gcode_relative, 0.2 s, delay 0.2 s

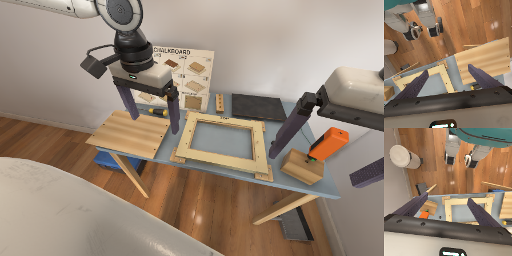R 352 -125 283, 0 0 -100, 0 100 0, 128. L 363 250 231, 0 0 -100, 0 100 0, 128. Base. Head 24 48. Camera 143 31 528, 61 27 -75, 41 -91 0

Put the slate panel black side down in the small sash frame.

T1 G91 G1 X0.1 Y1.1 Z-0.5
T2 G91 G1 X-0.9 Y0.7 Z-0.3
M100 (base) -12.6 -0.7 5.7
